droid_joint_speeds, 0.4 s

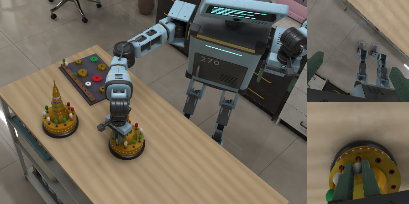R joints 104 34 -85 59 -96 88 46, 631 -310 100, 0 0 -100, -35 -94 0, 15. L joints 8 143 43 108 144 -89 45, 364 234 427, 0 0 -100, 0 -100 0, 110. Torso joints 453. Base. Camera 1525 57 1356, -67 -17 -72, -34 94 9

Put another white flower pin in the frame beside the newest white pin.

[-0.01, 0.00, 0.00, 0.00, 0.00, -0.01, 0.00, 1.00, 0.00, 0.00, 0.00, 0.00, 0.00, 0.00, 0.00, 0.00, 0.000, 0.000, 0.000, 0.000]
